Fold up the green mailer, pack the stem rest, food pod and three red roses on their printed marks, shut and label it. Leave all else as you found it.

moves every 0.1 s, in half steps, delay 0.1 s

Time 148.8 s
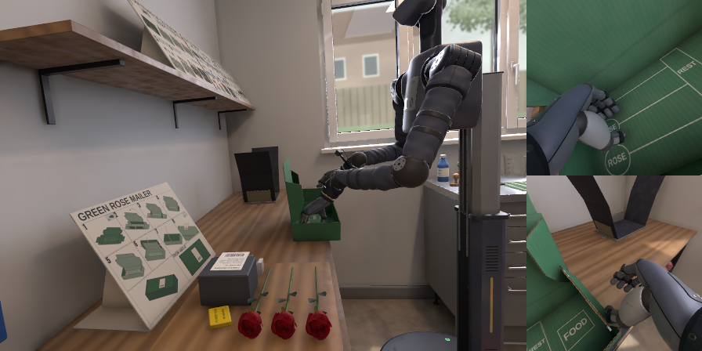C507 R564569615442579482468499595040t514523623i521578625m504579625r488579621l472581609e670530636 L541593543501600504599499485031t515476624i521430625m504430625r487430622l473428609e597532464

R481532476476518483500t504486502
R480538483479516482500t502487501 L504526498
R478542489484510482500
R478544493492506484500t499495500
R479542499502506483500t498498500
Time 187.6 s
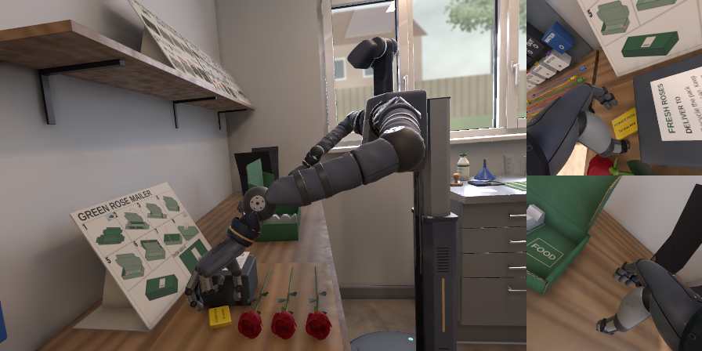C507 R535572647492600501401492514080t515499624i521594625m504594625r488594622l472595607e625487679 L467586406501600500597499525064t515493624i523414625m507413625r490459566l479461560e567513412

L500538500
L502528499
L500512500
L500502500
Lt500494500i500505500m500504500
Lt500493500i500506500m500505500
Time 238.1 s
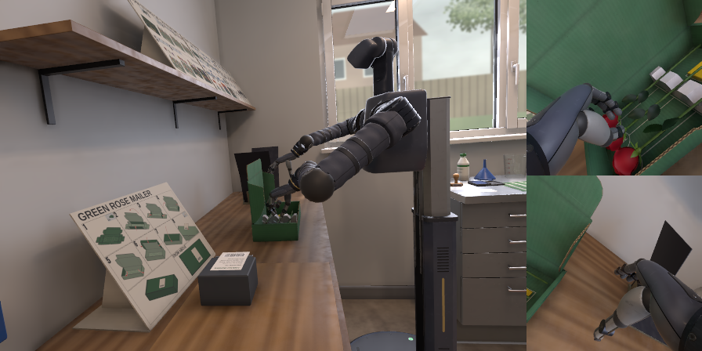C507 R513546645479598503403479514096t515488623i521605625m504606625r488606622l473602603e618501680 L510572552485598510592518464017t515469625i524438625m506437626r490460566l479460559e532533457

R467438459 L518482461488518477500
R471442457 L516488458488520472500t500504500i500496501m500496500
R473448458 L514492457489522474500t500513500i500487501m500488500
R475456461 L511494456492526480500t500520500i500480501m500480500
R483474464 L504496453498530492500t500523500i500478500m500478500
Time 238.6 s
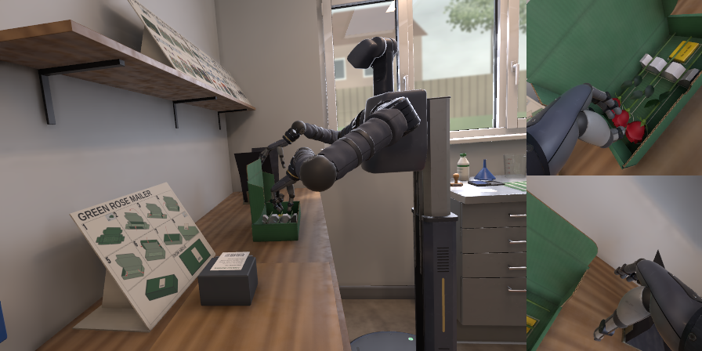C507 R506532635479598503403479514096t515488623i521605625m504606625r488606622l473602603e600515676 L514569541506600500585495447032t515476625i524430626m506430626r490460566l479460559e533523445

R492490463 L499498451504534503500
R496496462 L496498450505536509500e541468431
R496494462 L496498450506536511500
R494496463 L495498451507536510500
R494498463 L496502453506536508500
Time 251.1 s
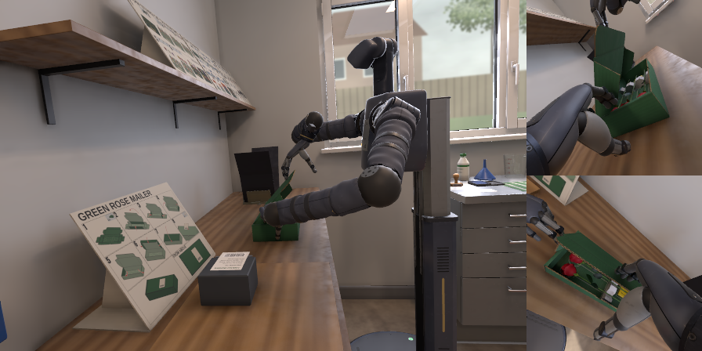C507 R533540565517599498402517514096t515488623i521606624m504607625r488607621l472605602e546502643 L503580519496581558505559419070t515495625i524411625m506411625r491460566l478461559e561533423

L502500499502500499500
R503500501
hold
hold
hold
L499510507
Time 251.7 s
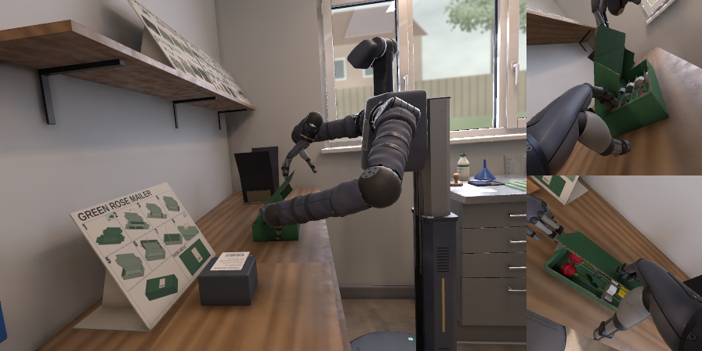C507 R533540565517599498402517514096t515488623i521606624m504607625r488607621l472605602e546502643 L504580519496581559506559420070t515495625i524411625m506411625r491460566l478461559e561533423

Re501486502 L500520513497502499500
R506504499e500480504 L503522510
R517514498e499482503 L502518504
R538536496e496478497 L500512500
R554558492e492478489
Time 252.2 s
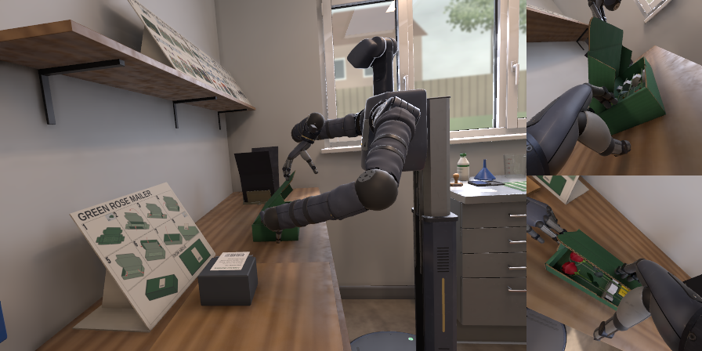C507 R536543565517599498402517514096t515488623i521606624m504607625r488607621l472605602e545497643 L504584521497581559505559419071t515495625i524410625m507409625r491460566l478461559e560535425

R554574492e488508486 L500508500
R545578495499500498500i500499500m501498500 Lm500503500
R537576497
R529570496 Li499502500
R525566496m500497501 Lm499504501
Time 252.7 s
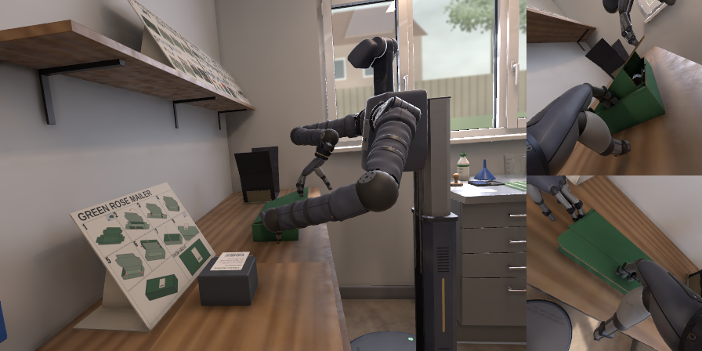C507 R549562563517599498402517514096t515488623i521605624m504608625r488607621l472605602e544507638 L504584521497581559505559420072t515495625i524410625m507409625r491460566l478461559e560536426

R521562498e502538490 Lm499504501
R513554500m500496501 L500506500m499505501
R504546500
R498540501
R494538501m500497502 Lm500505500
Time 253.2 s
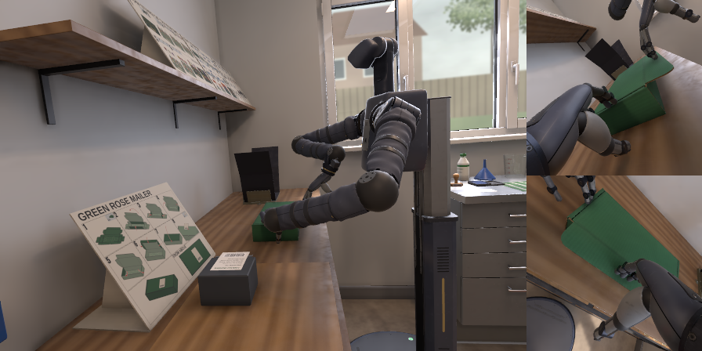C507 R553577563516599498402516514096t515488623i521605624m504607624r488607621l472605602e544515636 L504584521497581559505559420071t515495625i523410625m506409625r491460566l478461559e560535426

R490542503 Lm500505500
R485540506m500498502 Li501502500
R487528505m500501500 Lm500506500
Rm500503499
Ri500504499r500502500
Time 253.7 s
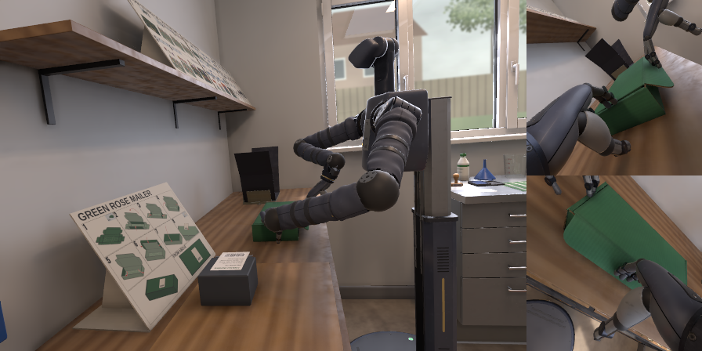C507 R551583563514599498402515514096t515488623i521602625m504603626r488605622l472605602e546518637 L504584521496581559505559420070t515495625i524411625m506410625r491460566l478461559e560536426

Ri500505498m500505499
Ri501506498m500506499r500503500
R488514504 Li500501501m501506500
R485516506m500506499 L497510499m501507500
R482514505i500503499m500506499r500503499
R486504503i500501499m500505499r500500499 L501512502497500499500
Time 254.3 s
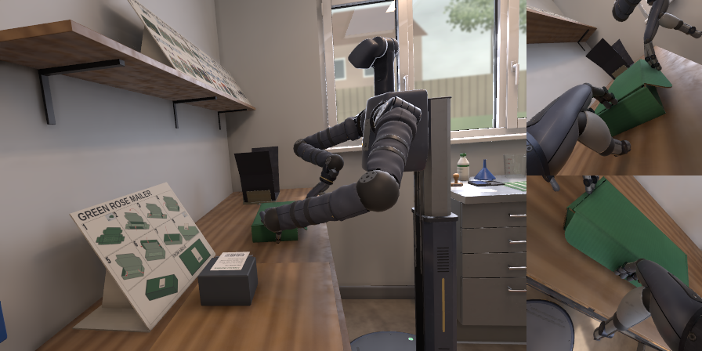C507 R550584563516599498402516514096t515488623i521604624m504606625r488608622l472605602e546518638 L504584521496580559505560420070t515495625i524412626m506411625r491460566l478461559e560536425

R498480501i501500500r500499500e494480501
R504454500i500499500 L501510502i500500499
R496432500i500498501
R481424503i500501500 Li500499500m500505500
R467422506i500503500m500499500e498440517
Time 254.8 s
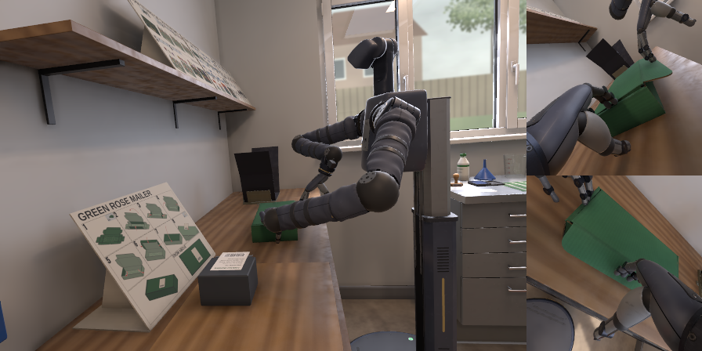C507 R549571563517599498402517514096t515488623i521603625m504610624r488607622l472605602e544510639 L503584521496580560505560420070t515495625i524411625m507411625r491460566l478461559e561536425

R458426506m500497501e500438518
R449442506m500496501
R447464507
R453492509501500502500
R461512507 L500506500
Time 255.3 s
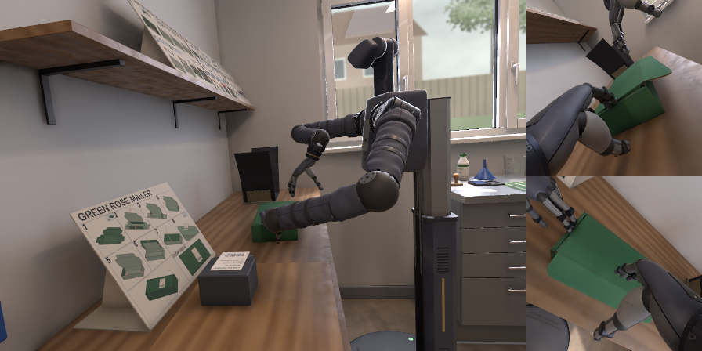C507 R536558565517599498402517514096t515488623i521606624m504606625r488607622l472605602e546500643 L504584521496580560505560420070t515495625i524410626m507411625r491460566l478461559e561536425

R476516506499500503500 L498492492488500499500
R490512503499500503500 L490478485479500499500
R498506501 L471468484472500499500i499502500m500502500
R502504499 L452466487470500498500i500501500m500497500
L435470493465500498500m500495500e440452523
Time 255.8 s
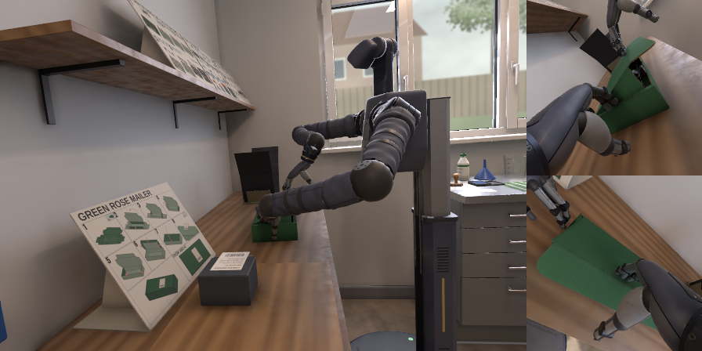C507 R533561565515599498402515514096t515488623i521606624m504607625r488607622l472605602e546501644 L498578517497590543506544410068t515495625i523411626m506415625r491460566l478461559e554527424

R500504500 L424474501462500497500e427454538
R500504500 L418480516463502494500e419464561
L419488531463504490500
L418494545464506487500
L422498559468506487500
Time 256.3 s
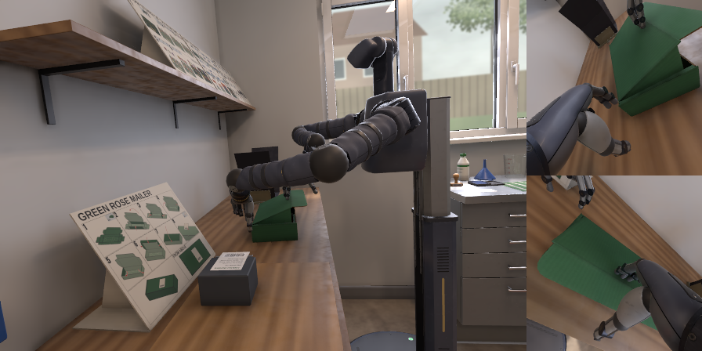C507 R533561565515599498402515514096t515488623i521606624m504607625r488607622l472605602e546501644 L473574523507599507504507400070t515495625i524411626m506411625r491460566l478461559e532518444

L450500576477510491500
L481504589487516496500
Rm501500500 L505510599496516500500e474498593
L518514603501512502500e484502578
L527514603503508501500e491508570
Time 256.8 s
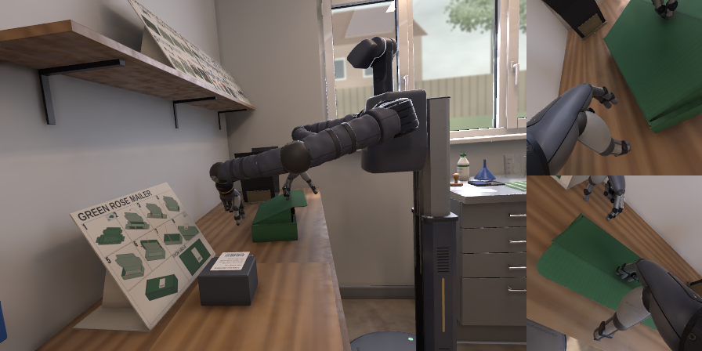C507 R533562565515599498402515514096t515488623i521606624m504607625r488607622l472605602e546501644 L471576546511599498493499400070t515495625i524411626m506411625r491460566l478461559e520516474

Rm500499500 L533516602
L535518601
L533516593
L523510556
hold
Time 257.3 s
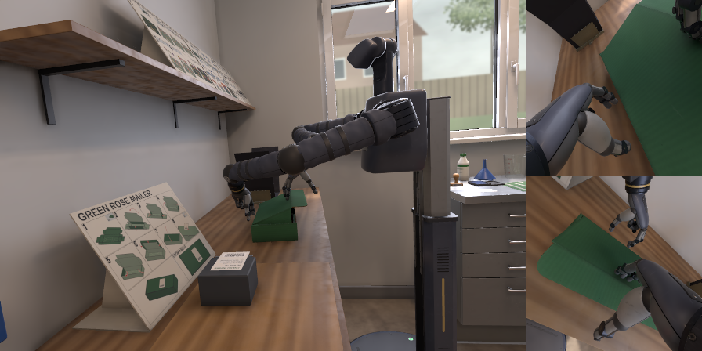C507 R533562566515599498402515514096t515488623i521606624m505607625r488607622l472605602e546501644 L479580570511599498491499400070t515495625i524411626m506411625r491460566l478461559e520519490

L499500498
hold
R499502503501500502500m499499500 L501500502500498500500
R493510517500496509500 L503502510500496500500
R485516532502494517500m499499501 L504504516500494500500
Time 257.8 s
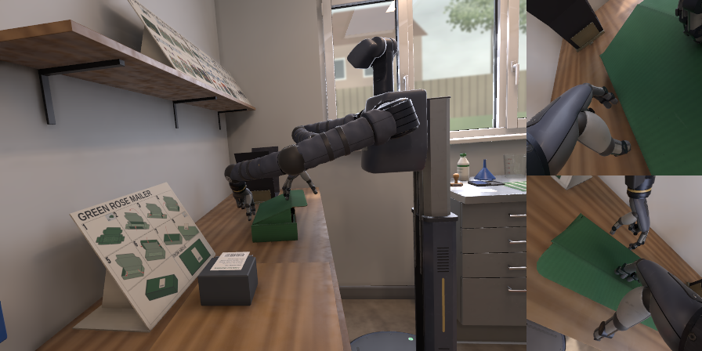C507 R531563568511599499401511512096t515488623i521606624m504606625r488607622l472605602e547502645 L479581571511599499493499400070t515495625i524411626m506411625r491460566l478461559e520519490

R483518536502494521500 L505504518500494500500
R482520534502494521500 L505504518500494500500
R483516527502494517500e521502523 L507502514500494500500
R482512518501496511500m501500500 L508502507500496500500e498494496
R482510509 L505502502
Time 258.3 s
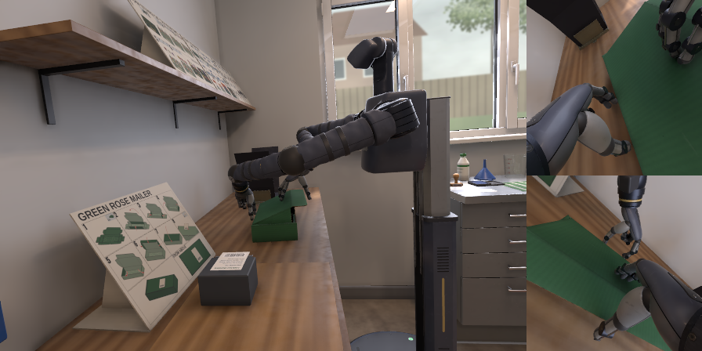C507 R526567575495600500400495507096t515488623i521606624m504606626r488607622l472605602e553503653 L480581575511599499498499400070t515495625i524411626m506411625r491460566l478461559e520519491

R481508503499500498500 L504500500
R480506501m500501499 L504500500
R479506502501500502500
R477504503502500508500t500506502 Li501500500
R477500503502500512500t500509503
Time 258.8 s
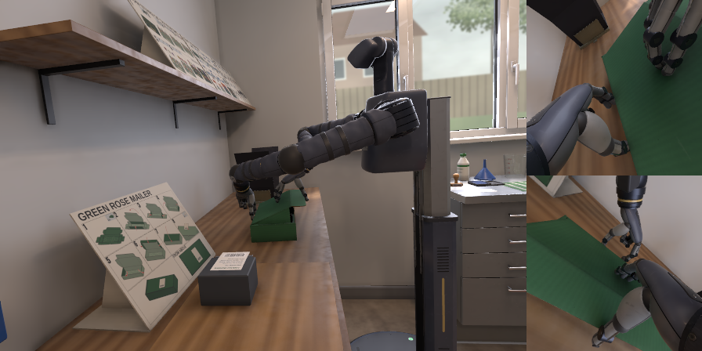C507 R521568576493600501400493507096t515480620i521606624m504607625r488607622l472605602e554504653 L480581575510599499499499400070t514495625i521411626m506411625r491460566l478461559e520519491

R485500501501500511500t500512504 Li503500500
R491500500t499514505 Lt502501500
Rt499511504i500499500r500498500l500499501 Li503500499
Rt500514504i500496501m500499500r500495500l500496502 Lt503501499i504500499
hold
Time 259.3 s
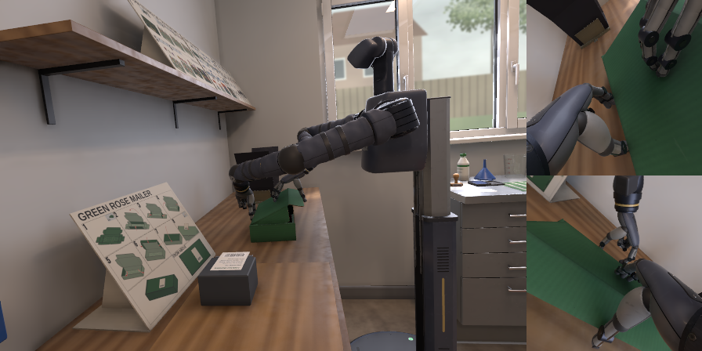C507 R520568576490599501401489506096t515480620i521605624m504606625r488603622l472602604e554504653 L480581575510599499499499400070t513495624i522410625m506411625r491460566l478461559e520519491

R492500502 L507500501500502500500t504502500i504501500
R485502501500502504500m500498500 Li505501500
R477504503500502509500t499510503i500496502m500497501r500499500 Li505501501
R471504504500502509500t499509503 Lt505502500
R469506505502502508500i500498501m500500501r500499500 Li506501501
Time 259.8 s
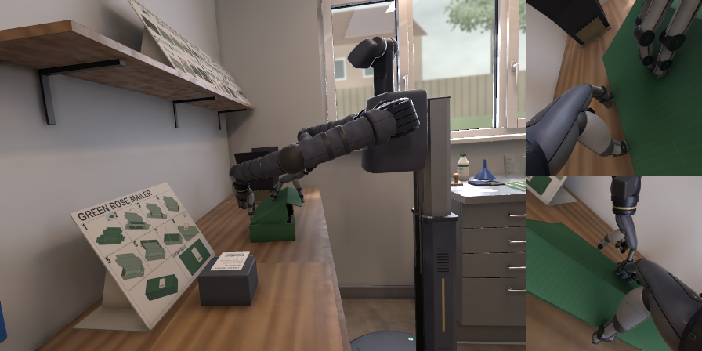C507 R518568576484599501401484507096t516482621i521604625m504605625r488602622l472601604e554505653 L480581575509600499500499400070t513495624i522410625m506411625r491460566l478461559e520519490

R468508503t498511503e495496498
R468510503499500498500e496492497 Lt506502500i506502500
R471510504499500494500t499512504r500499500
R478510505t499508503m500499500
R507502501501502511500t500506502
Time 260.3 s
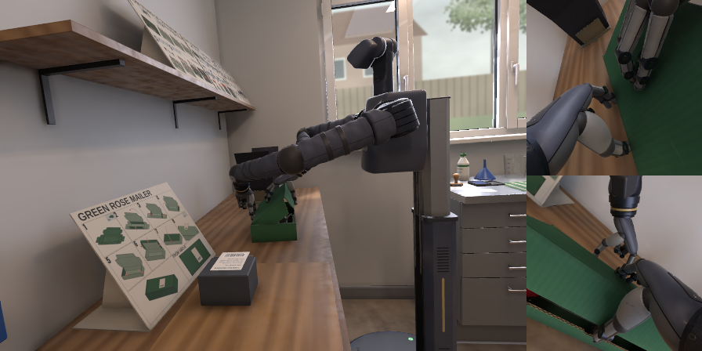C507 R511570576485599501401484506096t515484622i521604625m504606625r488601621l472601604e553504652 L480581575510600499500499400071t517497624i525411625m506411625r491460566l478461559e520519490

R539492497502502526500t500506502i500499500m500500499 Lt502501500i503500500
R555486496502500533500i500501500m500501500r500501500 Lt500500501
R559484496502500535500t500503501e497534486
R558484494502500535500t499501500i500505498r500506500l500504498 Lt498499500
R553486493503500532500 Lt497499500
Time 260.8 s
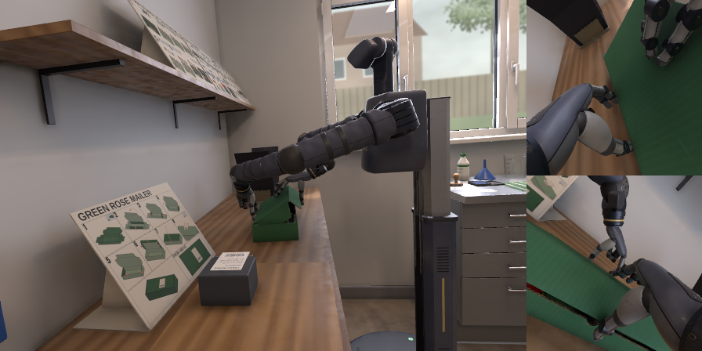C507 R523566576457590503410457506096t515488623i521602625m504606625r488603622l472601604e553513650 L481581575510599499499499400071t518497625i528411625m506411625r491460566l478461559e520519490

R534492496501500520500e502538486 Li499500500
R512496498499500507500 L500500500i498499500
Ri500504499 Li497499500
Li497500500
Rt500508502i500498500m500496500r500496500l500498501 Li498500500
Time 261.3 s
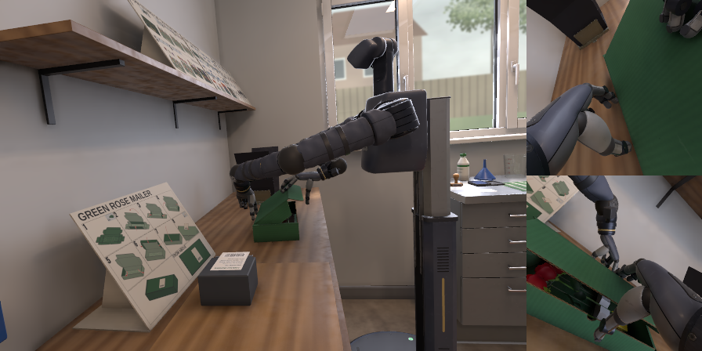C507 R527565575449586503414449506096t515488622i521604625m504606625r488607622l472604602e553518648 L481581575510599499499499400071t515496625i525411625m506411625r491460566l478461559e520519490

R500498496500500496500t500509502i500489500m500488500r500488500l501493504
R502498490500500491500i500489500m500488500r500488500
R502498490500500487500i500504499m500495500r500495500
R502496490500500487500m500496500r500497500l500497501
R502496490499500489500i500508499r500498500l500496502
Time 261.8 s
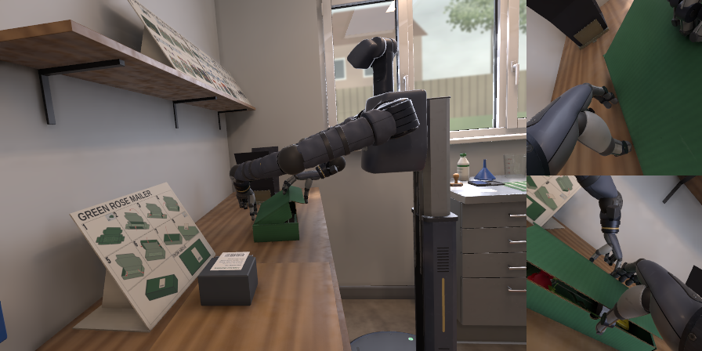C507 R528564573456590503410456506087t515497625i521602625m504595625r488595622l473597606e552517647 L481581575510599499499499400071t515496625i524411625m506411625r491460566l478461559e520519490

R502498490499500489500t500499500i500496501m500499500
R501498493t500502500i500493501m500499500
Rt500504501i500492501m500497500r500497500l500498501
Rm500497500
Rl500498501
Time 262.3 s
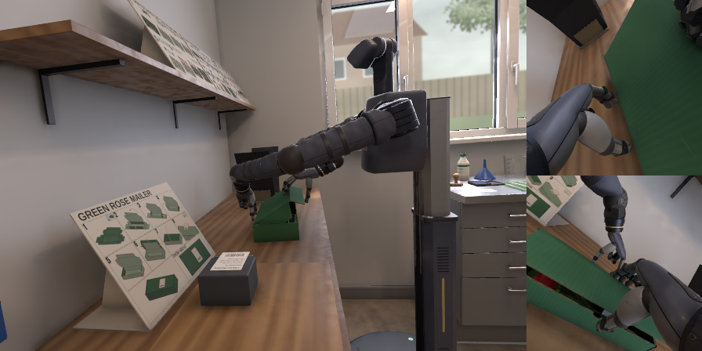C507 R528564572461592503408461507079t515500626i521595626m504593625r488591622l472593608e552517647 L481581575510599499499499400071t515496625i524411625m506411625r491460566l478461559e520519490

Rt500502500i500499500
Rm500498500
hold
Ri500499500m500497500r500499500
hold
Ri500499500r500499500l500499500
Rt500501500r500499500
Ri500499500
hold
Rm500498500
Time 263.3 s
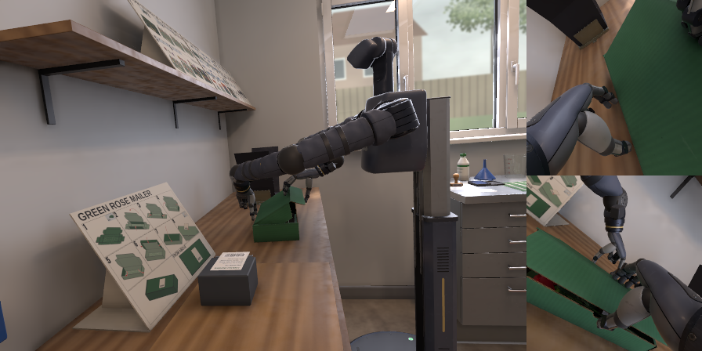C507 R528564572461592503408461506073t515503626i521592626m504591625r488589622l473591608e552517647 L481581575510599499499499400071t515496625i524411625m506411625r491460566l478461559e520519490

Rr500499500
Rm500498500
hold
Rm500498500
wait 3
Ri500499500
hold
Rm500498500l500499501
Rt500501500
hold
hold
Rm500498500r500499500
hold
hold
R492498511498500488500 L503500501
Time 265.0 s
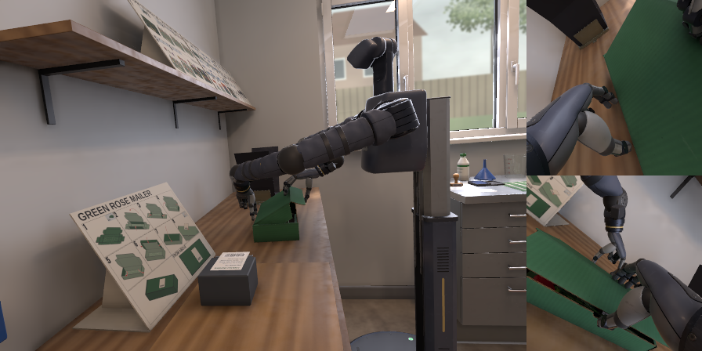C507 R528564572461592503408461506072t515504626i521592626m504591625r488588622l473590609e552517647 L481581575510599499499499400071t515496625i524411625m506411625r491460566l478461559e520519490

R485496519498500479500 L505500502
R481500519i500499500m500501500r500505500l500505498
R481508515501502502500t500503500m500498500r499500500l500499500e506490512
R478516509502502517500t500505500i500498500l500499500e502508499
R475520504503500528500t499508500r500497500e501522493
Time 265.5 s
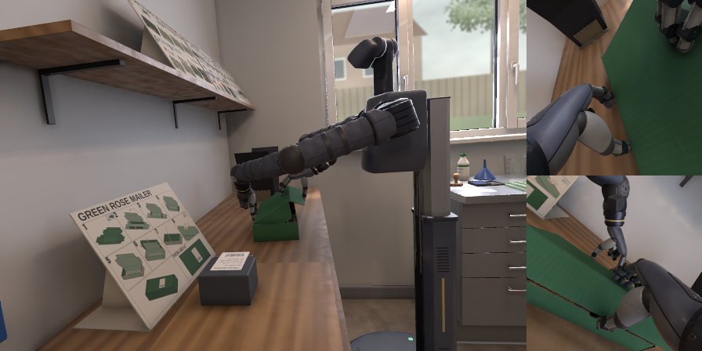C507 R523565576464593503407464507075t515500625i521591626m504590625r487589622l473590609e555513651 L481581575510599499499499400071t515496625i523410625m506411625r491460566l478461559e520519490

R472520503502500521500t500511501i500498500r500498500e502520495
R468518503t500513501i500497500m500497500l500499500e501508497
R466518504498500496500t500514501r500498500e499490503 Li502501500
R465516502497500486500t500516500i500496500m500496500e499482507 Li503502500
R473512505498500474500t500517500i500495500m500495500
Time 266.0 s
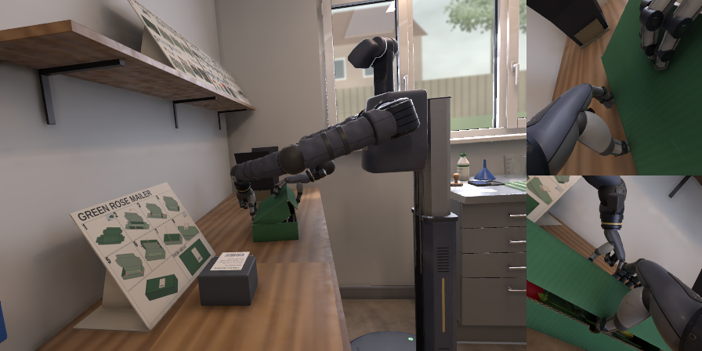C507 R516568576458591503409458507076t515500625i521592626m504591625r487589621l473588609e555514651 L481581575510600499500499400071t515496625i522410625m506411625r491460566l478461559e520519490

R484506504498500465500t500518501i500493501 Lt501499499i504502500
R490504503497502459500m500493501
R490508503495502455500t500513501i500493501m500493501r500497501
R484512504495500455500t500516501e498466505 Li504503501
R484514504497500459500t501524501i500491501m500491501r500498500 Li504503501
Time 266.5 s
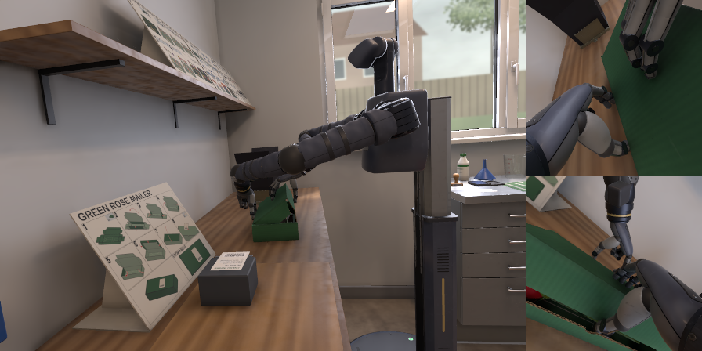C507 R514568576488599501401488507073t515500625i521588626m504588625r487588622l473588609e554506653 L481581575510600499500499400070t515495624i523410625m506411625r491460566l478461559e520519490

R488510502499502480500t500514501i500499500m500497500r500498500
R494518501499502498500t500509501i500502500m500499501r500499500
R496520502499500503500r500499500 L505502502499504498500t500501501i504503500
Rt501508501i500503500m500501501r500499500 L505502502
hold
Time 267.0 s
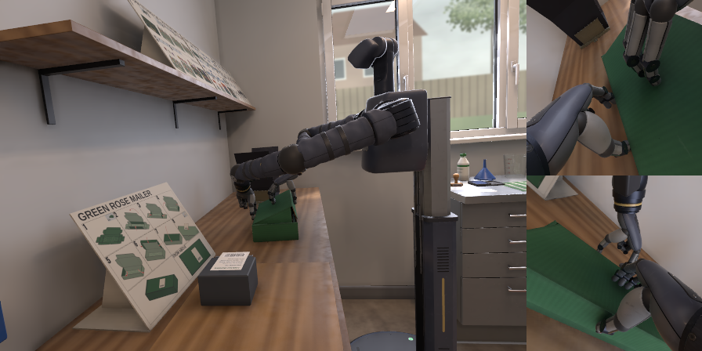C507 R514570576493600501401493507076t515496624i521588626m504585624r487586622l473588609e554506653 L481581575510599499500499400071t515496624i524411626m506411625r491460566l478461559e520519490

Rt500512501
Rt500511501i500501500
hold
hold
hold
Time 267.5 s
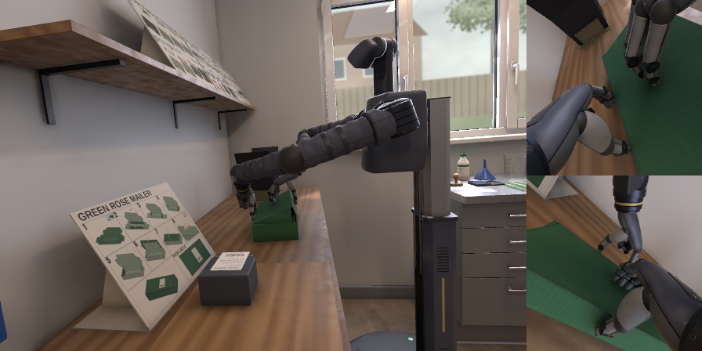C507 R514570576493600501400493507080t515493623i521590626m504586624r487585622l473588609e554506653 L481581575510599499500499400071t515496625i524411626m506411625r491460566l478461559e520519490

R489504501 Li503503500
R485504501
R481502503
R481502503
R483502502
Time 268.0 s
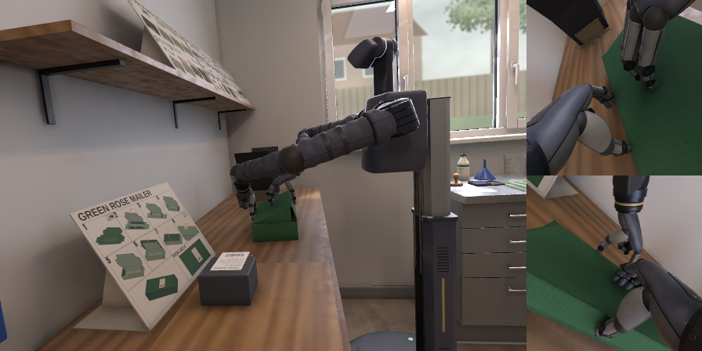C507 R512570576494600500400494507081t516492623i521590626m504587625r487585622l473588609e554506653 L481581575510600499500499400071t515496625i524411625m506411625r491460566l478461559e520519490

hold
Rt499516502
Rt499517502i500499500
Rt500518502i500498500m500499500
R488500502t500519502 Lt500499499
R481502503t500521502i500498500
R484506504t500522502i500498500m500498500
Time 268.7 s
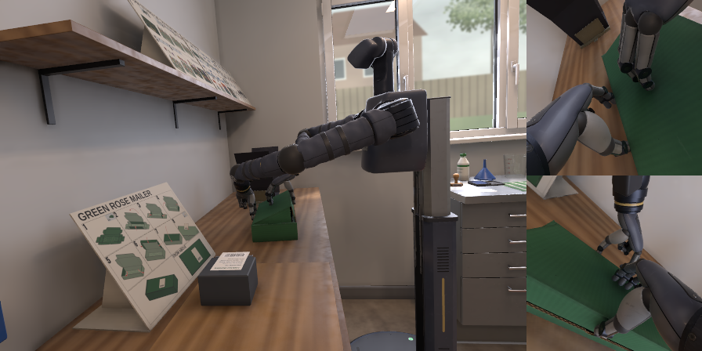C507 R511570576495600500400495507080t516492623i521588626m504586625r487585622l473588609e554505652 L481581575510600499500499400070t515496624i523411625m506411625r491460566l478461559e520519490

R488512504t499521502 Lt501500500i504503500
R491518505t499518502i501500500m500500501
R493522504t499516502i500502500 Li505504500
R491520505t499514502m500501501 Lt503501500
Rt498513502i500503500
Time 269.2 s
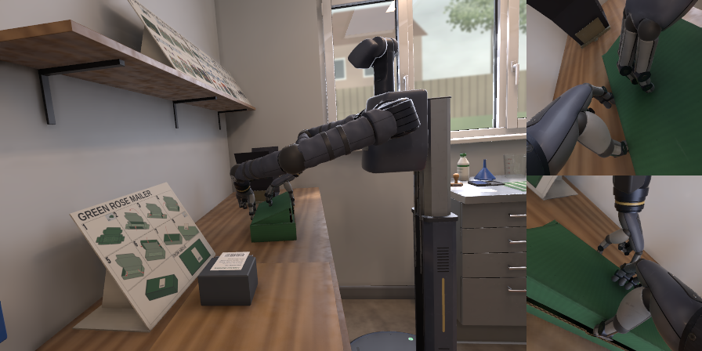C507 R511572576492600500401492507080t517492623i521588626m504587623r487585622l473588609e554507652 L481581575509600499500499400070t513495624i522410625m506411625r491460566l478461559e520519490

Ri500502500 Li506504500
Rt499518502i500499500m500500502 Lt504501501
Rt499524502i500496500m500499502
R491512505t499527502i500494500m500498502
R491516505e498496501 Lt504501500i506505500
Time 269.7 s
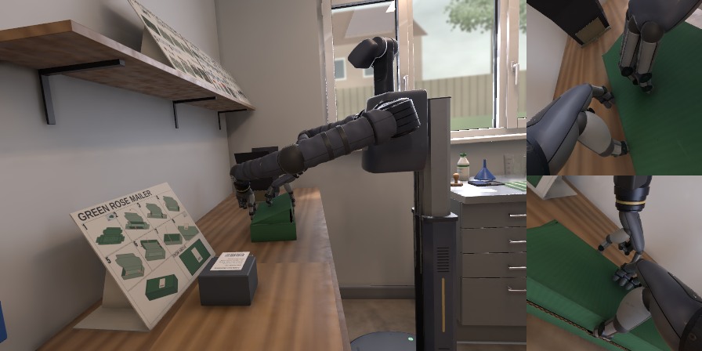C507 R511572576492600501401492507081t517491623i521589626m504586623r487585622l473588609e554507652 L481581575509600499500499400070t514495625i523410625m506411625r491460566l478461559e520519490

R494524505t499523502i500497500m500498502
R498528505t499519502i500499500m500499502 Li506505501
R505526504499502494500t499516502i500500501m501500502 Lt505502500
R509524504499502494500t499514502i500501500
R515518503500502496500 Li506505500
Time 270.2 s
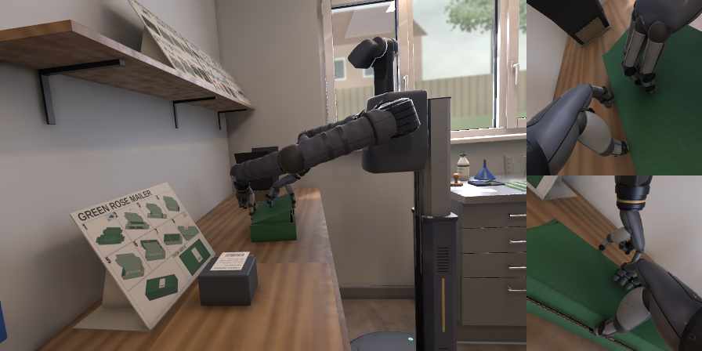C507 R512574576489599500401489507082t517492623i521590626m504588623r487585622l473588609e554509652 L481581575509600499500499400070t515496624i524411626m506411625r491460566l478461559e520519490

R519508501t499520502i500496500m500497502
R523504501501500497500t499526501i500492500m500494501 Li504504500
R525506500500500500500t500525501r500499500 Lt499499500
R522512500t500523501i500492500m499491500 Lt497499500i501502500
R524518499499502498500t499517500i500494500r500498500l500498500
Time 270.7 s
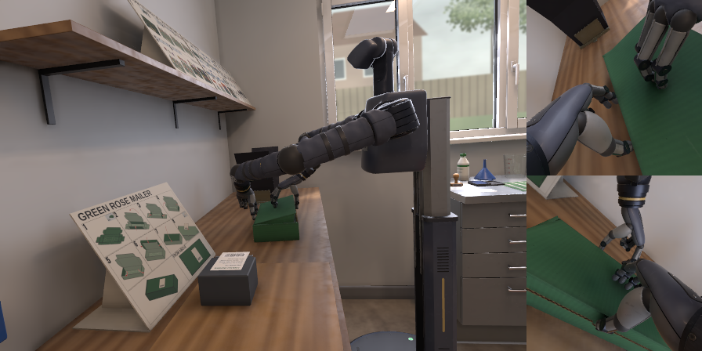C507 R518574576486599501401486507072t516504625i521589626m504592625r487585622l473588609e555511653 L481581575510599499499499400070t517497624i528413626m506411625r491460566l478461559e520519490

R527520499t499509500i500496500m500492500e500510496 Lt498499500i500501500
R520516499501500497500t499502500i500499500 Li499501500
R511508499t500500499i500497500m500492500r500499500l500495500 Li499500500
R506506499t500499499l500495500 Li499500500
Rt500492499i500505500m500503501r500508500l500504500 Li500499500
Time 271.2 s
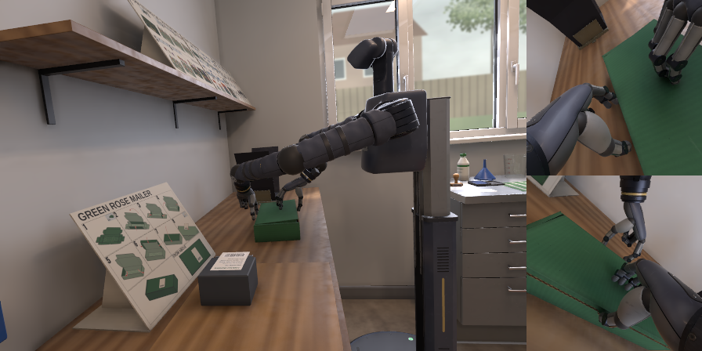C507 R522577576485599501401485508060t515511625i521585626m504586625r487583622l473584609e555513652 L482581575511599499498499400069t515496624i527413625m506411625r491460566l478461559e520519490

Rt500490500i500508500m500509501r500510500l500509499 Li498498500
Rm500510501
Rt500496500m500509500 Li498498500
Li499499500
hold
